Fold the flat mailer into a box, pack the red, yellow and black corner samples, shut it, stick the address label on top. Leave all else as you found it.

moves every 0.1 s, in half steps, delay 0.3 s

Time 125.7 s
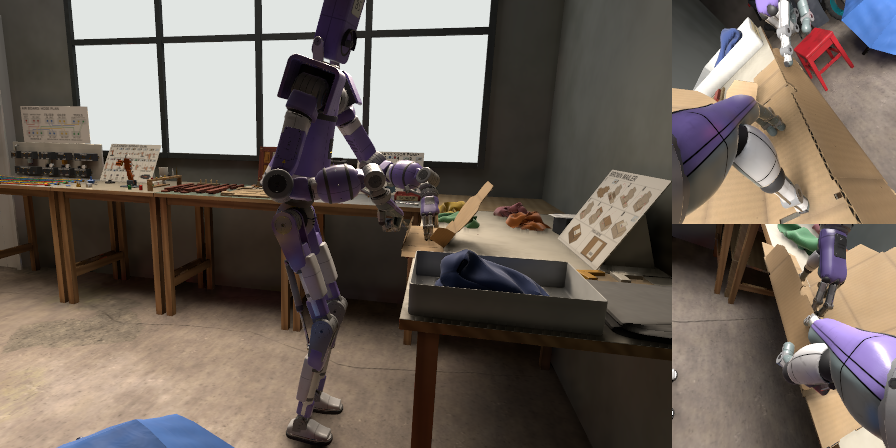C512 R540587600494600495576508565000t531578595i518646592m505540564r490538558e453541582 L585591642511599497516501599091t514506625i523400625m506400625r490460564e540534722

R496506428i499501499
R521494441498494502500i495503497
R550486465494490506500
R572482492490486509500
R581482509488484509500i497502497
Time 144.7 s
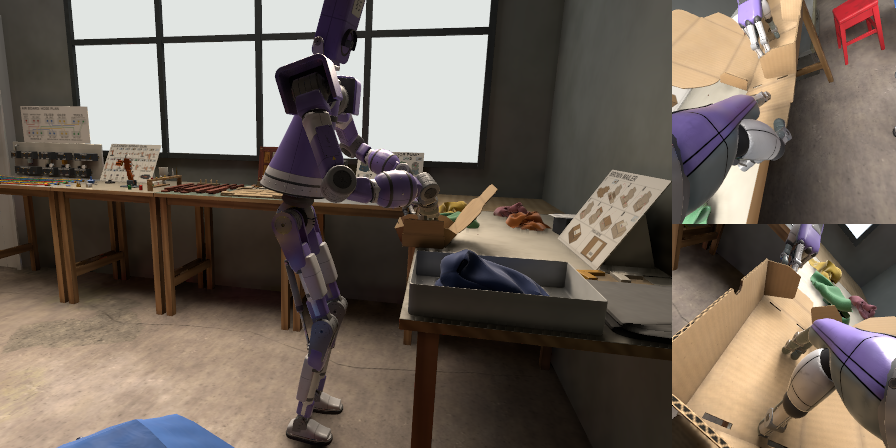C512 R581591623511599498529499596092t515494625i524600626m506600625r490540566e502540578 L574594707501600498468502595000t531422596i527355595m505460564r490462558e511513766

L498558506494494496500
Rt502506501m500498501 L519540489
L535516476
L534498472
L527470480502504502500
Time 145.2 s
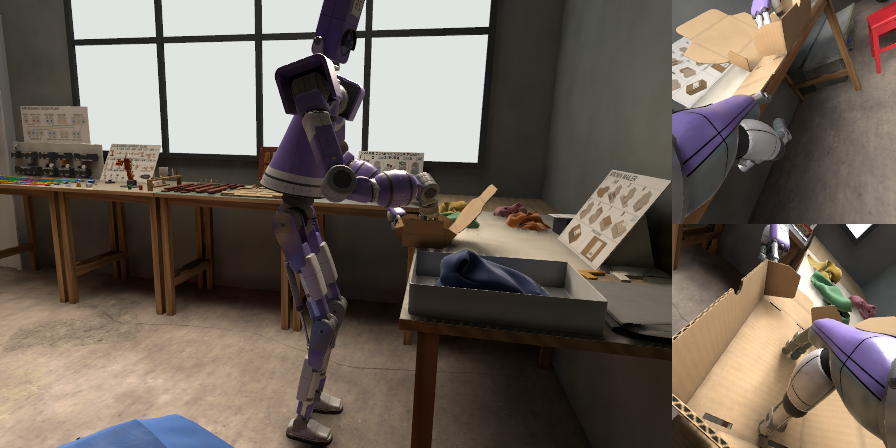C512 R581591623511599498529499596092t515494625i523600626m506601625r490540566e502540578 L567609715508598484457517588000t531422596i527356597m505460564r490462558e500523759

L516446491504508502500
L512434493506512504500
L511432485508512504500i500500501e532448536
L514440471508514504500i499500500e537460524
L513448455506514504500e539474512
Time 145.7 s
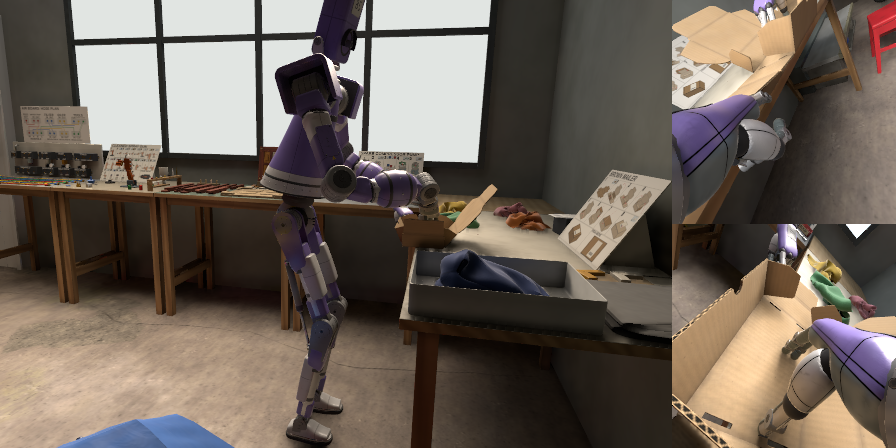C512 R581591623511599498529499596092t515493624i524600626m506600625r490540566e502540578 L573603711507599486460515590000t531422596i527357597m505460564r490462558e506518762

Ri500499499 L511464441506514504500i499499498
L506474434508516504500
L504478430512518505500i501498497
L504478428514520505500i503497496
Ri500499501 L500476430518514505500i504496496
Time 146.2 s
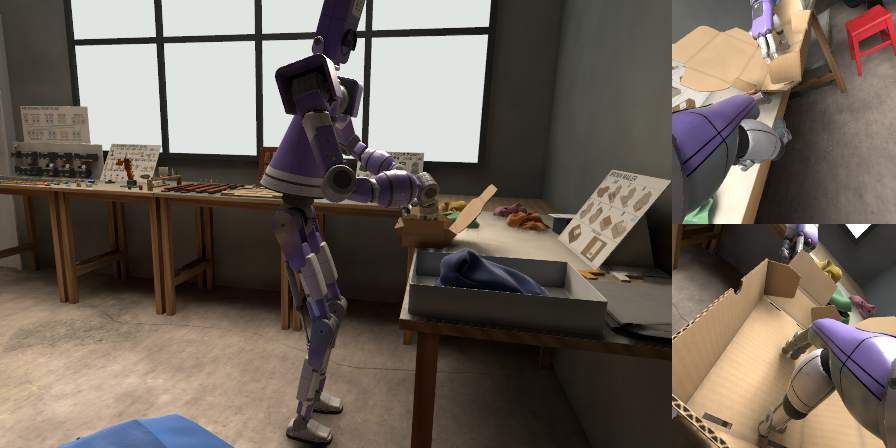C512 R581591623511599498529499596092t515493624i524600625m506600625r490540566e502540578 L576590701503600493471507595000t531422596i525357598m505460564r490462558e516514764

L494478436520508505500i505496496
L494484458514502503500
hold
L498500494i503496493
Rm499499502 L500502496500502500500
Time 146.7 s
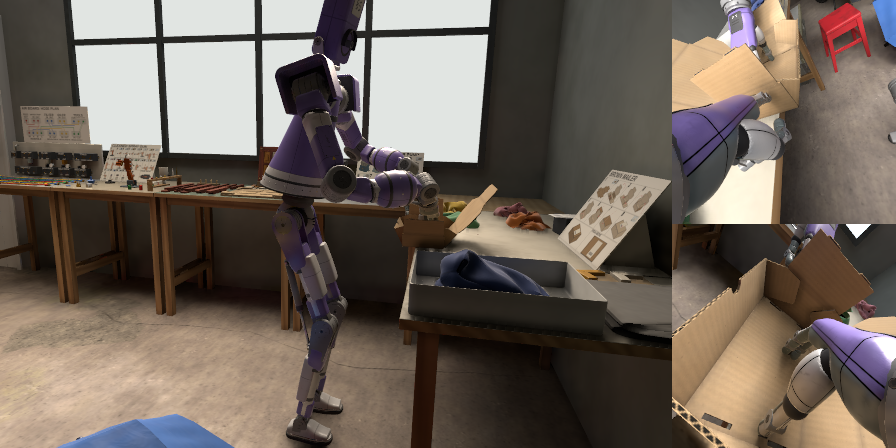C512 R581591623511599498529499596092t515493624i524600625m506600625r490540566e502540578 L575585685499600508483491598000t531422596i527357597m505460564r490462558e525519757

Li502495493
Li501495493
hold
Ri500500501 L500502502498500500500i500495493
Rm499499501 L506512530488500499500
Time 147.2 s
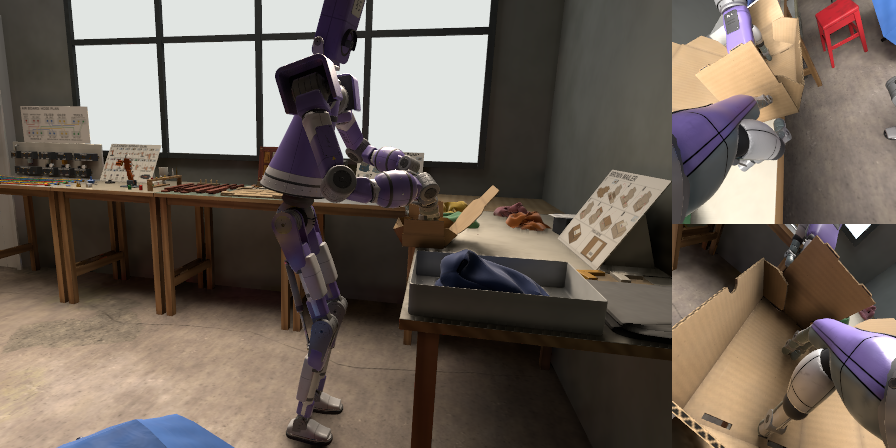C512 R581591623512599498529498596092t515493624i524600625m506600626r490540566e502540578 L575584684499599510482490598000t531422596i527357598m505460564r490462558e525520756

L509522560478498497500
L495524578480488495500i501495493
Ri501501499 L472514576488476497500i502495493
Rt502507502i501502499 L446500567496472498500
Ri501504498 L431484554500474500500i501500500
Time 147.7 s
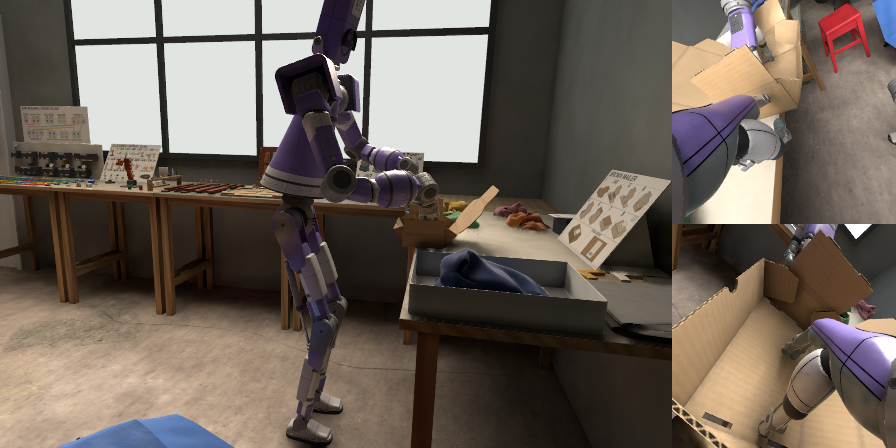C512 R581591623512599498529498596092t515493624i524600626m506600626r490540566e502540578 L576587691500600500481500598000t531422596i526355596m505460564r490462558e520515762

Ri501505497 L436464540500480500500i499503504
Rt501506501i500504499m500498500 L452450529500482500500i499504505
Rt500511502i499500500m500495500r500501498 L467450516500486500500i499503504
Rt500517502i500496501m500492500r500500497 L482470503i500502502
Rr500500497
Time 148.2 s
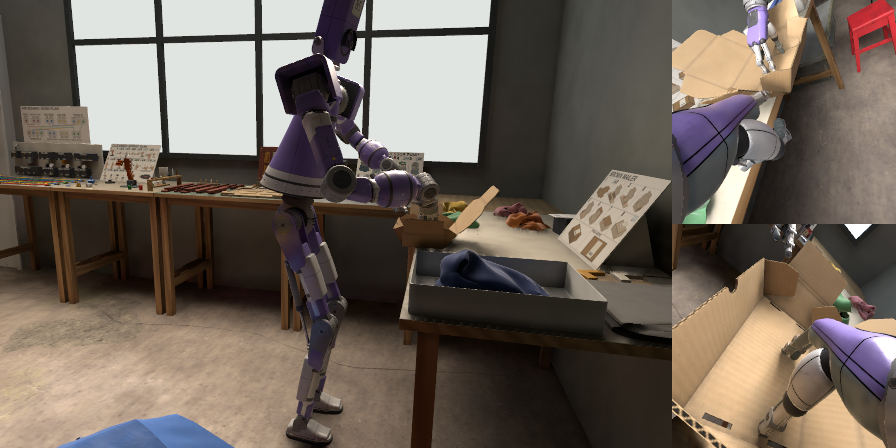C512 R581591623512599498529498596091t515494625i524600626m506600626r490540566e502540578 L562583706502600497460504592000t531422596i527354594m505460564r490462558e514489775

Rt501515502i500496501m500493501r500500497 L500498500500500502500
Rt500512502i500497501m500496501r500500497
Rt500509502i500499500m500498501r500500497
Rt500506501i500501500m500499501r500500497 Lt495504506i498507508m501501508
Rt500505501r500501498 L502502500t492520518i497505506m501499510
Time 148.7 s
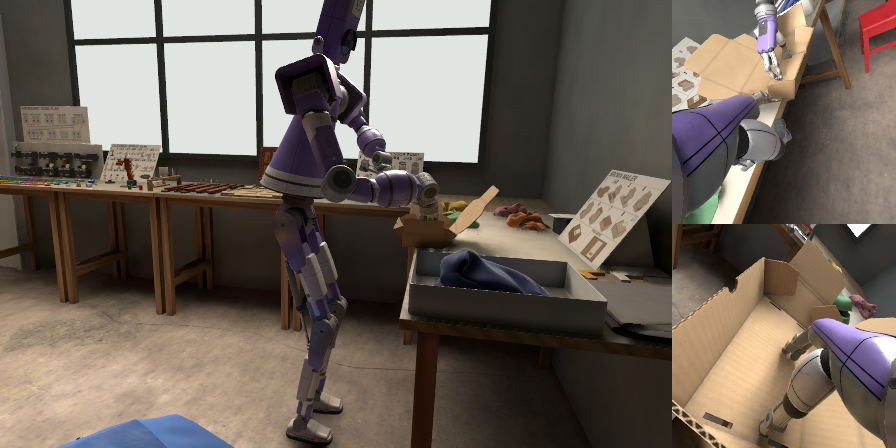C512 R581591622511599498529499596090t515494625i523600626m506598625r490540562e502540578 L559577707502600497456503590000t531422596i527357597m505460564r490462558e518480776

Rt500506501 Lt491530523i497505506m501499510
Rt500505501m500500501r500501500 Lt494528518i498515512m500497511
Li499515512m499496511
Rt500504501r500500501 Lt499508504i499516511m499495511
Li499517509m499494511
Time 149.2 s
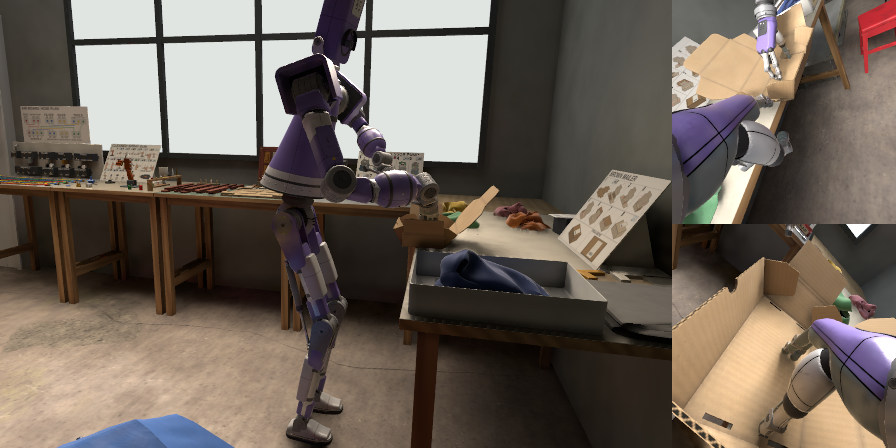C512 R581591623511599498529499596091t515494624i523600626m506598625r490541558e502540578 L559577707502600497456503590018t523444616i524363604m506460575r490462558e518480776

Rm500501501r500500502 Li499517508m500493511
Lt500501500i499518506m500492510
Rt500505501m500500501 Li499518505m500491510
Li499517503m500490509
Rr500500499 Lt499501501i499513501m500489509
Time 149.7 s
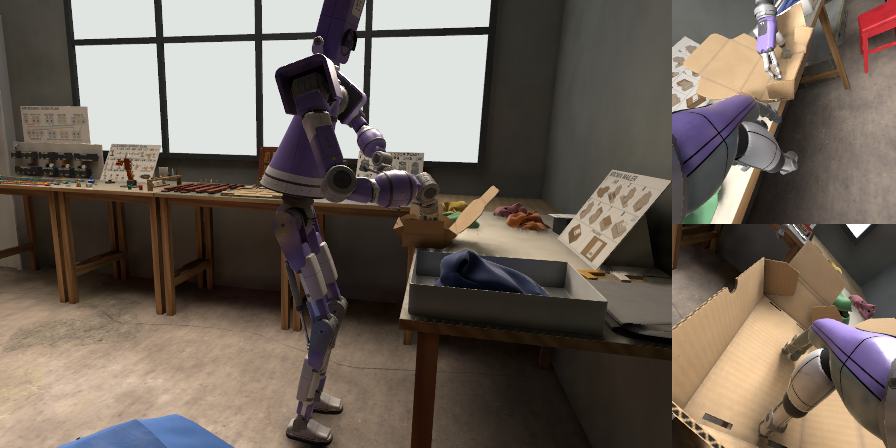C512 R581591623511599498529499596091t515494625i523600626m506598625r490541560e502540578 L559577707502600497456503590021t521457622i522392622m505451594r490462558e518480776

Lt499503502i500509500m500488508
Lt499504502m500487507
Lm500486506e508492500
Lm500485505
Lm500485504
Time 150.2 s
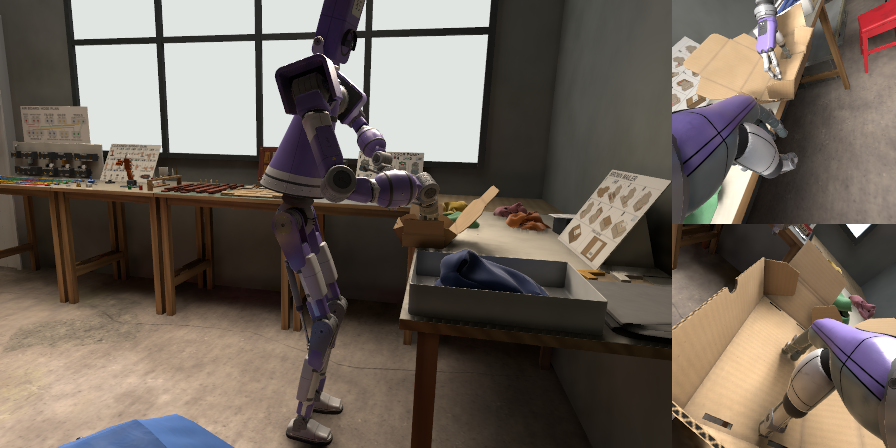C512 R581591623511599498529499596091t515494625i523600626m506598625r490542560e502540578 L558577707502600497456503590020t520459624i521414626m505434609r490462558e518480776

Lm500484503
Rr500500501 L502500502m500484501e506492498
Lm500483500e508492498
Lm499483498
R496514498498504504500t501511502i500499500m500497501 L504488496502502500500m499483497
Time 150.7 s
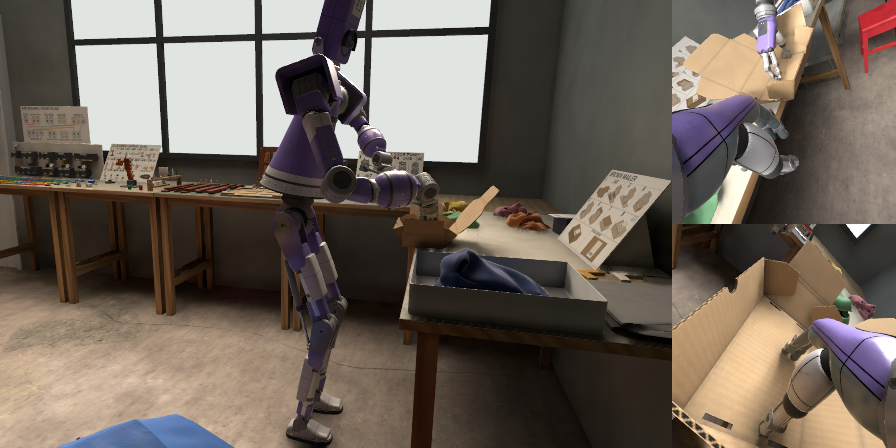C512 R581591623511599498529499596091t515494624i523600626m506598625r490542560e502540578 L558577707502600497456503590034t520461624i521415626m505409617r490462558e519479776

R492502496498518502500t501527502i500491502m500490500 L509448483506508502500m500487498e514464499
R490490497498530502500t503545498i499481502m500480499r500500499 L518410469512516505500m500491499e522448497
R488486499498538502500t505547494i499479502m500479498r500501497 L527394454514524507500m500493500e504494500
R488492501500540502500t503532490i499484498m500484497 L531408442517526511500m500494500e492588494
R492490500500538500500t499476501i502506497m500504501r500499506 L544424429515528511500m500494500e522644473
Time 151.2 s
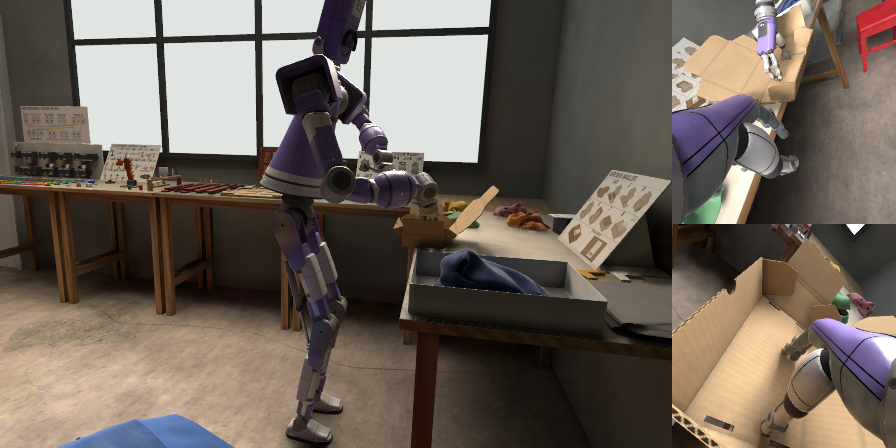C512 R580590622511599496536500593070t513508626i523593628m506591625r490542560e499540578 L560570705501600500459501591047t520462625i521415626m505383615r490462558e523472775

R496494502500528500500t498462504i502515496m500513502r500499506 L542442433510524507500m500494500e544634457
Ri501514498r500499506 L531462450506518506500m500494499
Rr500499503 Lm500494499
Rm500502500 Lm500494499
R496500502500500500500t500498500 L500500502500500500500m500494499
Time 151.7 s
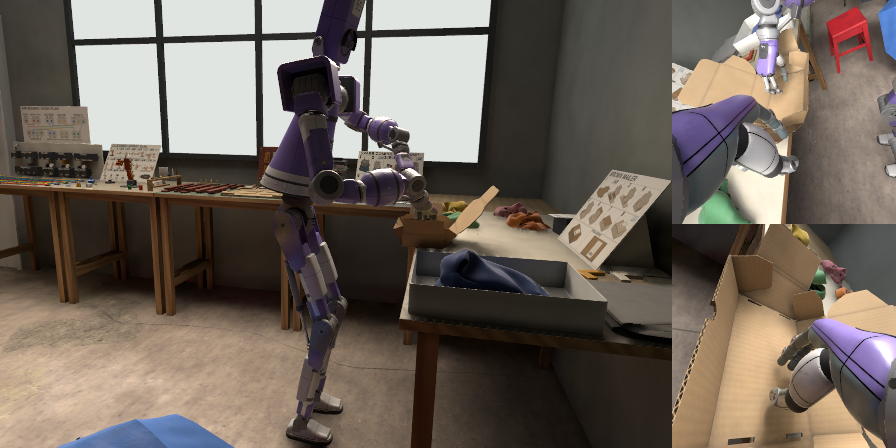C512 R578588622508599494562500578056t515514625i524585626m506585625r490541564e492544581 L568551692496599511479488597053t520462625i521415626m504372614r490462558e527494770

R498502500 Lm500494498
Lm500494497
Lm500494497
Lm500495498
R500500500 L500500500m500495498
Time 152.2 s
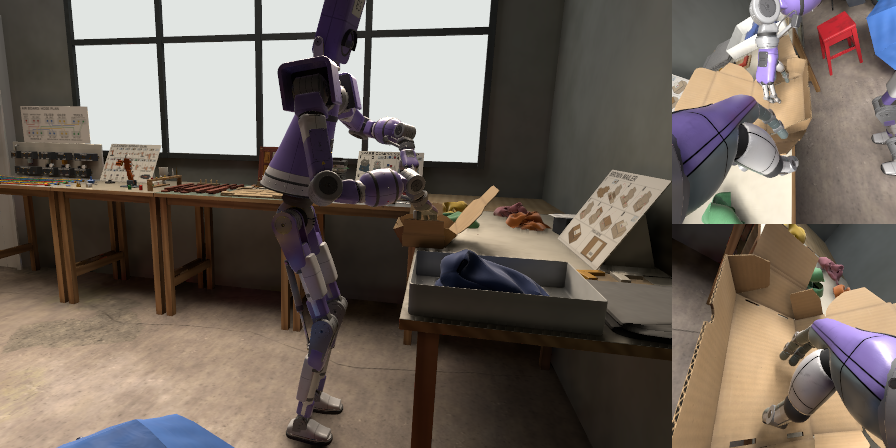C512 R578588622508599494562500578068t515505624i523588626m506588625r490540566e492544581 L569551691495599512480487597058t520462625i521415626m504362612r490462558e527495770

R498500500500504500500 L504496494500502500500m500495497
R498500502500508500500 L509490481502506502500m500495496
R496502502502518500500 L531482456506516506500m500495496
R496502502502530502500 L558476430511524509500m500495496
R496502502502536502500 L577482417514532507500m500496497
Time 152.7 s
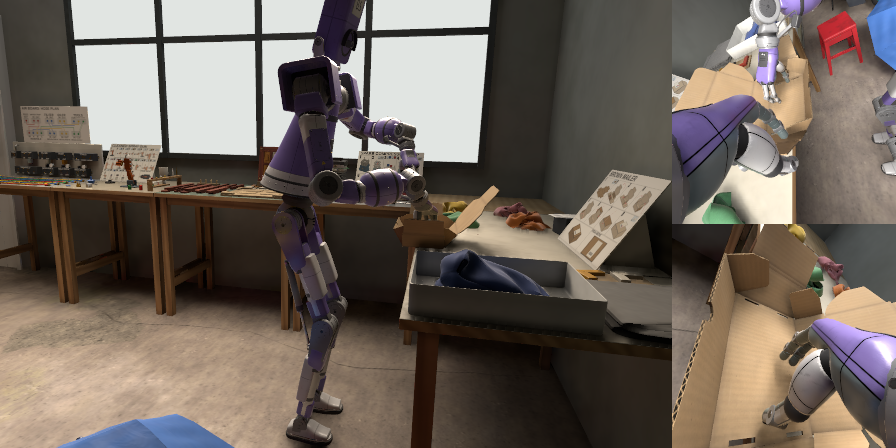C512 R578588622508599494564500577068t515505624i523588626m506588625r490540566e491544582 L570550690495599512481487597062t520462625i521415626m504353607r490462558e529497768

R498500502502538502500 L584492421518534503500
R496500502502538502500 L584504429522536499500
R496500502502538502500e480508533 L584512437522536497500
R496502500500538502500e485506521 L585524443522536495500
R498500502500538500500e491504515 L581536447520534495500
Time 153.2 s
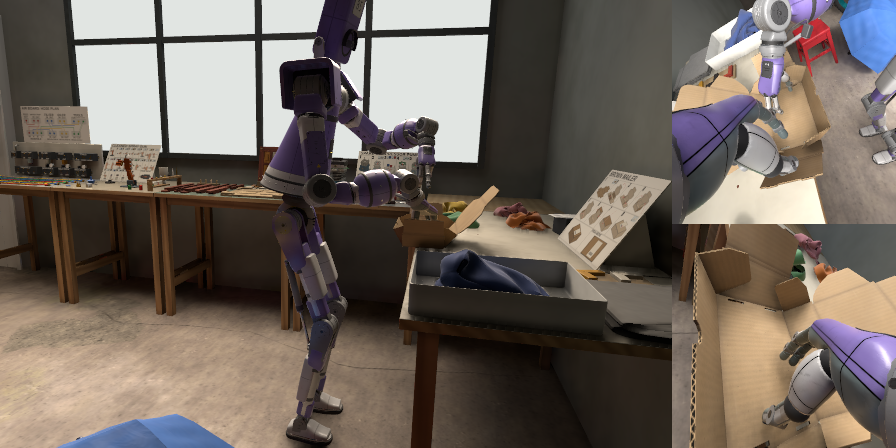C512 R577588623505600494582500557068t515505624i523588626m506588625r490540566e485547590 L586547674494597525506475597066t520462625i521415626m504346602r490462558e554511740

R498502502500538500500e493504514 L556556465514524495500
R500500502500538500500e497502514 L525570487506510496500
R498500504502538500500e499502516 L506582500
R500500502502538500500e499502516 L500578502
R500502502500538500500e503502516 L500552500
